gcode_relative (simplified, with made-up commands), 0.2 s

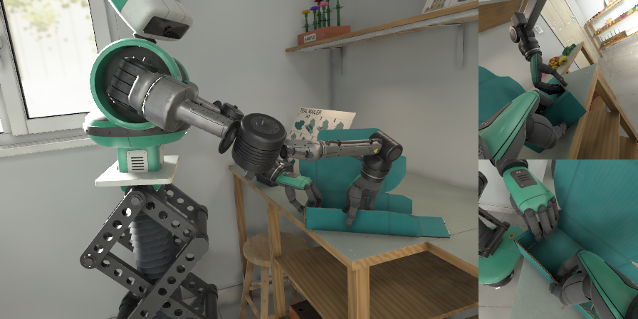R 516 -177 29, -36 -26 -90, 14 93 -33, 0, tips 19 39 124, 20 53 126, 5 52 123, -12 45 119, -27 48 109. L 435 -77 25, 26 -19 -95, -76 56 -33, 3, tips 18 -41 121, 21 -59 125, 4 -58 123, -13 -58 121, -27 -60 109. Base. Camera 180 -1002 422, 7 97 -23, 99 -9 -9

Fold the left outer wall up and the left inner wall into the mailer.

T2 G91 G1 X0.7 Y0.0 Z-1.8 A4.6 B6.1 C0.4 S0.0
